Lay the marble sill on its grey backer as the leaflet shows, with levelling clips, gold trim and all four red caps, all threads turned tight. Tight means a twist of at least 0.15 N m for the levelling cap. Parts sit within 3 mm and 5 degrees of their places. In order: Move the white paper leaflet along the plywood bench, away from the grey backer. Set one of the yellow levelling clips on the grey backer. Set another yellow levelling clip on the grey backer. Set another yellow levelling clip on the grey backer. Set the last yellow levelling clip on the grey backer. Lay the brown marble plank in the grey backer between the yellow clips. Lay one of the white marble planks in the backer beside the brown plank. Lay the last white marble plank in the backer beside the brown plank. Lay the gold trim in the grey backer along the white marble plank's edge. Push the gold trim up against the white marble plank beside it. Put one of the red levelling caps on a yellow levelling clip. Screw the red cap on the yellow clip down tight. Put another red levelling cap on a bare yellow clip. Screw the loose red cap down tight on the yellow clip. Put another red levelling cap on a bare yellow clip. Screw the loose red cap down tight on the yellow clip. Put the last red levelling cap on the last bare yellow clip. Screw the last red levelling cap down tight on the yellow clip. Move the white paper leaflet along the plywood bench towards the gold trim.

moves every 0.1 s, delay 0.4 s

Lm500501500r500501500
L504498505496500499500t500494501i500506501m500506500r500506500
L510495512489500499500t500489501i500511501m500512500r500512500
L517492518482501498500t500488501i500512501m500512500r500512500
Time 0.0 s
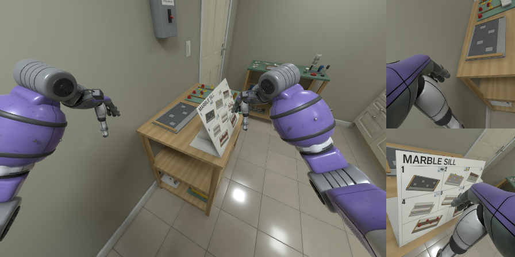C543 R547580354500600500486500599096t515488623i521606624m504606625r487607622e587575281 L426574337500600500514500401096t515512623i521394624m504394625r487393622e403570258 E493541

L523491523477501498500t500487500i500512500m500512500r500512500e528460544
L522490522477501498500t500488500i500511500m500512500r500512500e527454540
L516491517482501498500t500488500i500511500m500512500r500512500e524459529
L510495510489500499500t500487500i500511500m500512500r500512500e517473517
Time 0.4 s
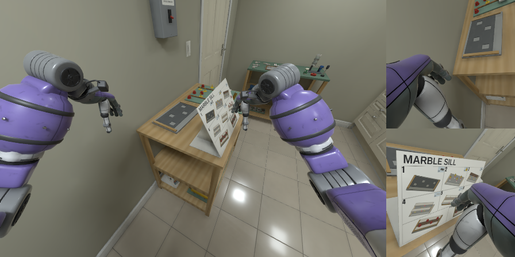C543 R547580354500600500486500599096t515488623i521606624m504606625r487607622e587575281 L428572340502599489514489402086t515504624i521403626m504402625r487402622e406567263 E493541

L504497504t500499500i500500499m500501500r500505500
Lt501488499i500506499m500503499r500505500
Lt499500500i500503500m500503500
Lt500497500i500505500m500505500r500504500
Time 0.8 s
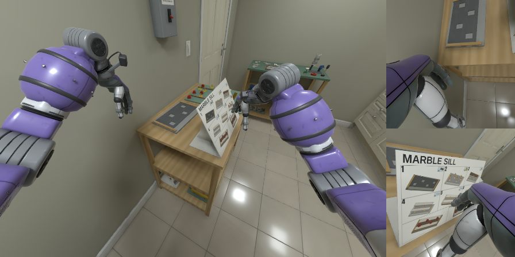C543 R547580354500600500486500599096t515488623i521606624m504606625r487607622e587575281 L437568347505591459511459409057t515489624i521417626m504417625r488417622e417549280 E493541

Lt499500500i500503500m500504500r500502500
Lt501484497i500508499m500503499
Lt500499500i500501500m500502500
Lt501492499i500505500m500503500 B500498501
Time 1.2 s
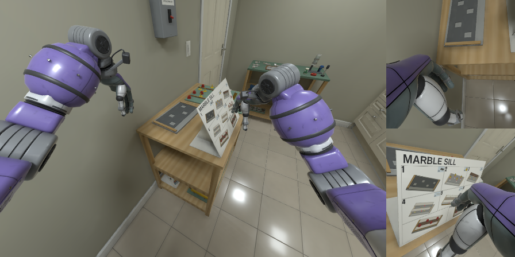C543 R547580354500600500486500599096t515488623i521606624m504606625r487607622e587575281 L437568347505591458512458410044t515482624i521423625m504422625r488423622e419546281 E493541

Lt500507501i500497501m500500501 B501496502
L501500501 B501494503
B501493504
B502492505
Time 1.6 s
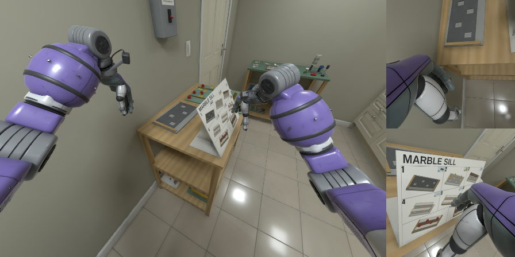C543 R547580354500600500486500599096t515488623i521606624m504606625r487607622e587575281 L437568347505591458512458410033t515476623i521428625m504426625r488425622e419547281 E493541

B502491505
B502490505
B503488507
B503486508
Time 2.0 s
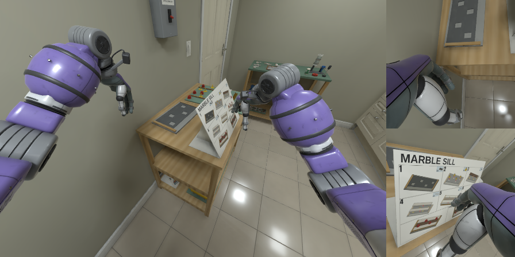C543 R547580354500600500486500599096t515488623i521606624m504606625r487607622e587575281 L437568347505591458512458410039t515480624i521426626m504426626r488425622e419546281 E493541

B503484508
B503484509
B504482510
B504481511
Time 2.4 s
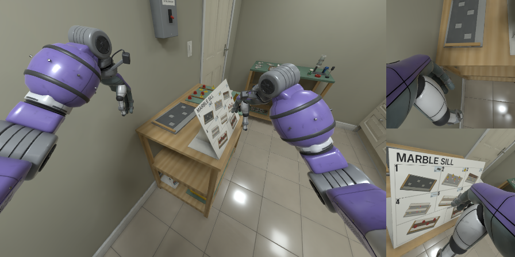C543 R547580354500600500486500599096t515488623i521606624m504606625r487607622e587575281 L437568348505591459512458410039t515480624i521426626m504426626r488425622e419546281 E493541

B504480511
B505478512
B505477512
B505476513
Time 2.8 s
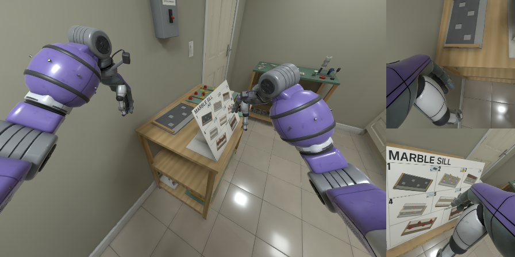C543 R548580354500600500486500599096t515488623i521606624m504606625r487607622e586575281 L437568348505591459512458410039t515480624i521426626m504426626r488425622e419546281 E493541

B505475514
B506474514
B506472515
B506471516
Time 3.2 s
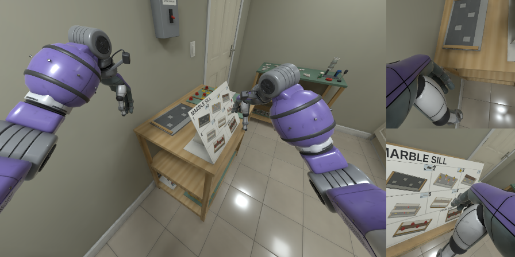C543 R547580354500600500486500599096t515488623i521606624m504606625r487607622e586575280 L437568347505591459512458410039t515480624i521426626m504426626r488425622e418546281 E493541

B507470517
B507469517
B507469517
B507468517
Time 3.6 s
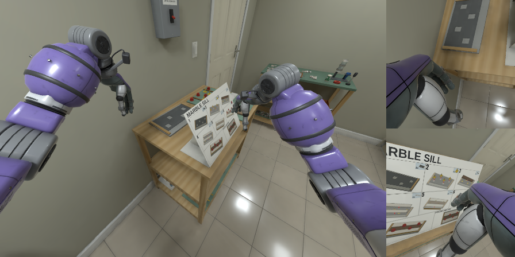C543 R547580354500600500486500599096t515488623i521606624m504606625r487607622e586575280 L437568347505591458512458410039t515480624i521426626m504426626r488425622e418546281 E493541

B507466518
B507466519
B508465520
B508464520
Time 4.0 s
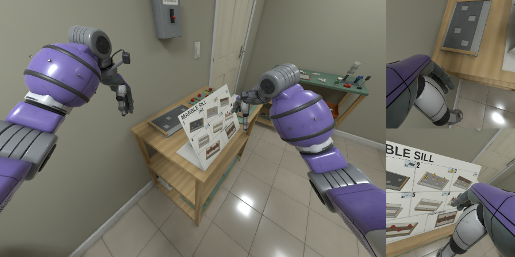C543 R547580354500600500486500599096t515488623i521606624m504606625r487607622e586575280 L437568347505591459512458410039t515480624i521426626m504426626r488425622e418546281 E493541

B508464520
B508462521
B508462521
B509461521
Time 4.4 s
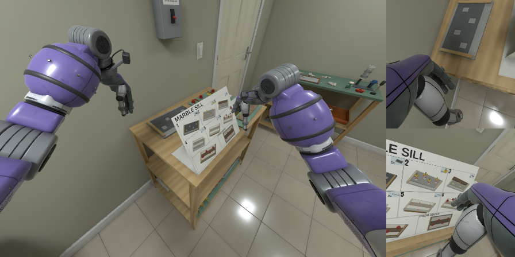C543 R547580354500600500486500599096t515488623i521606624m504606625r487607622e586575280 L437568347505591459512458410039t515480624i521426626m504426626r488425622e418546281 E493541

B509461521
B509461521
B509461522
B509460522
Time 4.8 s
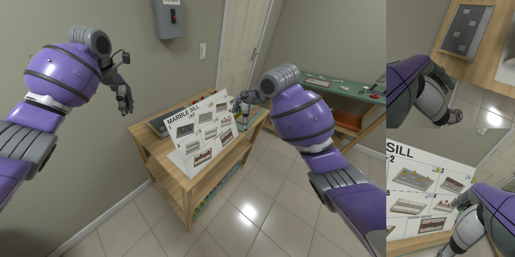C543 R547580354500600500486500599096t515488623i521606624m504606625r487607622e585575280 L437568348505591459512458410039t515480624i521426626m504426626r488425622e418546281 E493541

B509460522
B509459522
B509458523
B509458523
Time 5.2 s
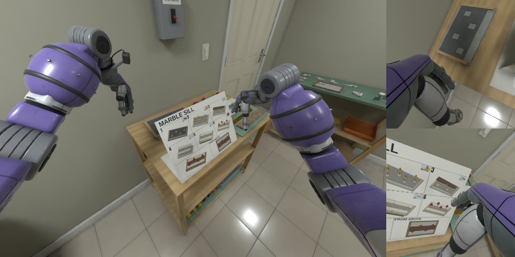C543 R547580354500600500486500599096t515488623i521606624m504606625r487607622e586575280 L437568347505591459512458410039t515480624i521426626m504426626r488425622e418546281 E493541

B509459523
B509458523
B509459522
B510458523
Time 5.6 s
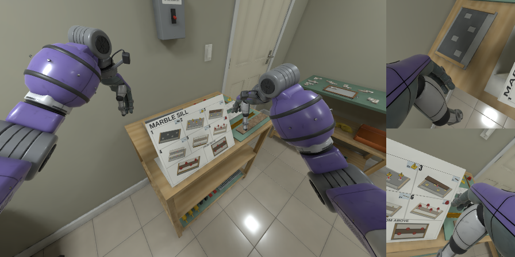C543 R547580354500600500486500599096t515488623i521606624m504606625r487607622e585575280 L437568347505591459512458410039t515480624i521426626m504426626r488425622e418546281 E493541

B510458523
B509459523
B509459523
B509460522
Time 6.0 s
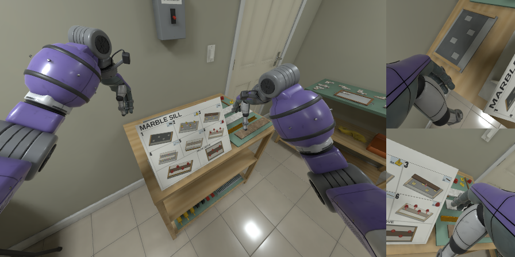C543 R547580354500600500486500599096t515488623i521606624m504606625r487607622e587575281 L437568347505591459512458410039t515480624i521426626m504426626r488425622e419546281 E493541

B509460522
B509460522
B509460522
B509461521
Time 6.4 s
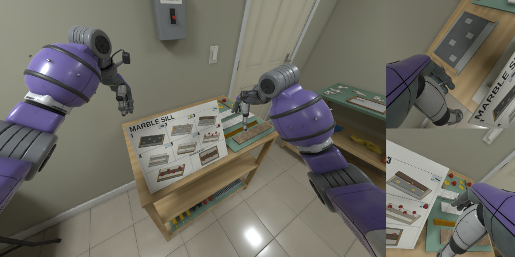C543 R547580354500600500486500599096t515488623i521606624m504606625r487607622e585575280 L437568347505591459512458410039t515480624i521426626m504426626r488425622e418546281 E493541

B508462521
B508462521
B508462521
B508463520
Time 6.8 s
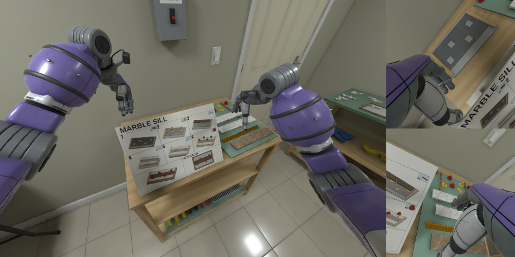C543 R547580354500600500486500599096t515488623i521606624m504606625r487607622e585575280 L437568347505591458512458410039t515480624i521426626m504426626r488425622e417546281 E493541

B508463520
B508464519
B508466519
B508467519
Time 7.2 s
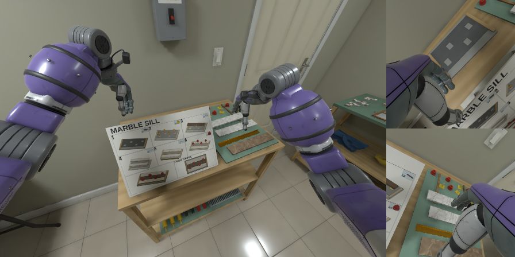C543 R547580354500600500486500599096t515488623i521606624m504606625r487607622e585575280 L437568347505591459512458410039t515480624i521426626m504426626r488425622e418546281 E493541

B507468518
B506469517
B506469517
B507469517
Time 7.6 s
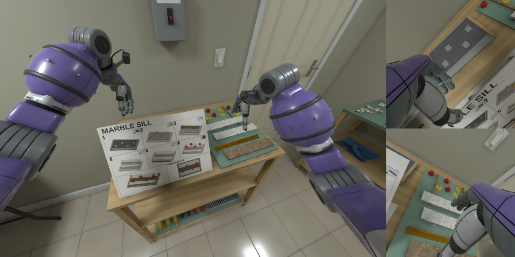C543 R547580354500600500486500599096t515488623i521606624m504606625r487607622e587575281 L437568347505591459512458410039t515480624i521426626m504426626r488425622e419546281 E493541

B507471515
B506472515
B506473515
B505474514
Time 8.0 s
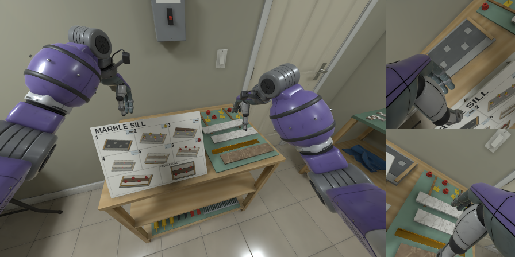C543 R547580354500600500486500599096t515488623i521606624m504606625r487607622e586575280 L437568348505591459512458410039t515480624i521426626m504426626r488425622e418546281 E493541

B505476513
B505477513
B505479512
B504479511
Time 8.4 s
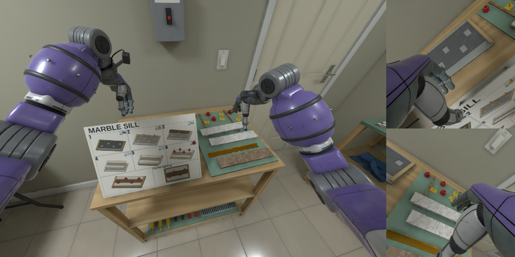C543 R547580354500600500486500599096t515488623i521606624m504606625r487607622e586575280 L437568347505591459512458410039t515480624i521426626m504426626r488425622e418546281 E493541

B504481510
L500500499 B504482510
B504483510
B503485509
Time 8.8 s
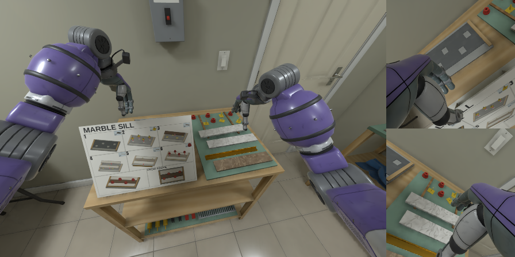C543 R547580354500600500486500599096t515488623i521606624m504606625r487607622e586575280 L437568347505591458512458410039t515480624i521426626m504426626r488425622e418546281 E493541

B503486507
B502487506
B502489506
B502491506
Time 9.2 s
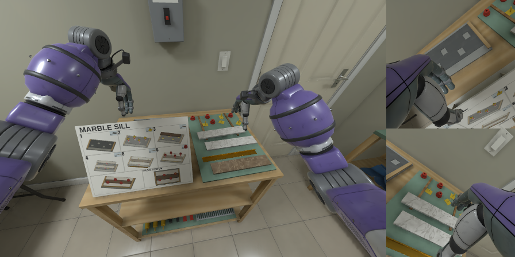C543 R547580354500600500486500599096t515488623i521606624m504606625r487607622e586575281 L437568347505591458512458410039t515480624i521426626m504426626r488425622e419547281 E493541

B502492505
B502493504
B501495503
B501496502
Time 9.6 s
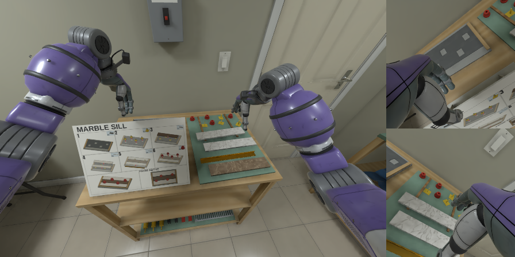C543 R547580354500600500486500599096t515488623i521606624m504606625r487607622e587575281 L437568347505591458512458410039t515480624i521426626m504426626r488425622e419547281 E493541

hold
B500499500
hold
hold
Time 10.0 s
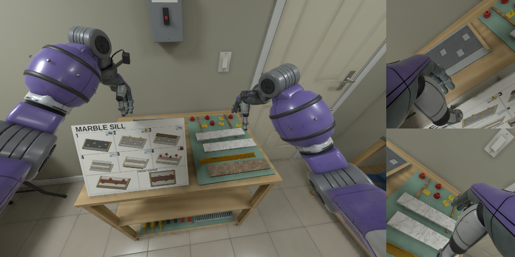C543 R547580354500600500486500599096t515488623i521606624m504606625r487607622e587575281 L437568347505591458512458410039t515480624i521426626m504426626r488425622e419547281 E493541

E502500
E519503
E548508
E580514
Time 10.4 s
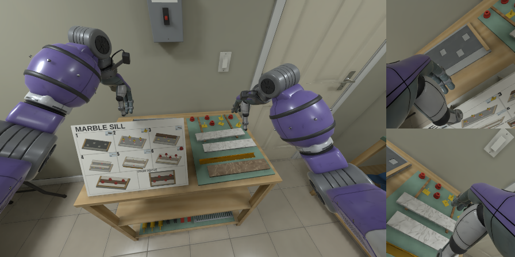C543 R547580354500600500486500599096t515488623i521606624m504606625r487607622e587575281 L437568347505591458512458410039t515480624i521426626m504426626r488425622e419547281 E493541

E602518
E604518
E585515
E553509
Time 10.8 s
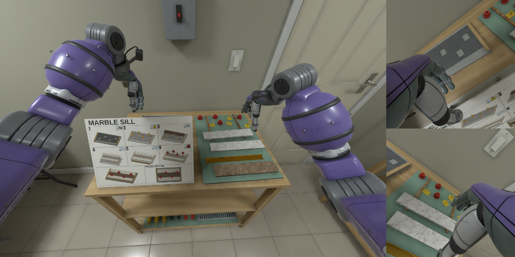C544 R562579349500600500497500600096t515488623i521606624m504606625r487607622e593575272 L451568354500591458502458409039t515480624i521426626m504426626r488425622e426546290 E499542

hold
hold
hold
hold
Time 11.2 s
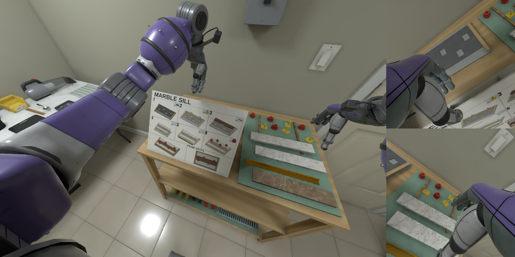C548 R607577315500600500537500593096t515488623i521606624m504606625r487607622e605573232 L508566365483591462465458416039t515480624i521426626m504426626r488425622e460544316 E523546

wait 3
Lt500504501i500494501m500497500r500502499
Lt499514502i501485502m500489501r500516492
Lt500524500i502475500m501478501r501530476
Lt500526498i503476498m502473500r502530457
Lt500519497i502484497m502479499r500518456
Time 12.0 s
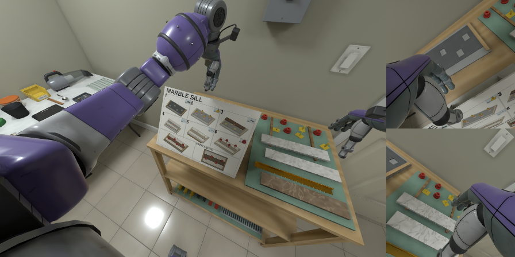C548 R612577310500600500542500591096t515488623i521606624m504606625r487607622e605572227 L516565364481591463461458418039t515480624i521426626m504426626r488425622e465544319 E526547

Lr500504472
Lt500503499r501501491
Lr501500496
L501500500t500492501i500503501m500503499
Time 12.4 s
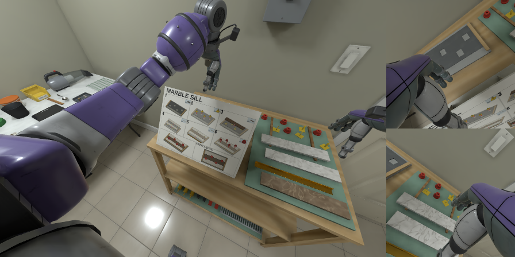C548 R612577310500600500542500591096t515488623i521606624m504606625r487607622e605572227 L516565364481591463461458418084t515503625i523401626m505405627r489455596e465544319 E526547

L503500498t500487501i500509501m500509499
L506500497499501500500t500484501i500511501m500511500r500500499e501497500
Lt500486500i500512500m500513500
Lt500487500i500511499m500513500
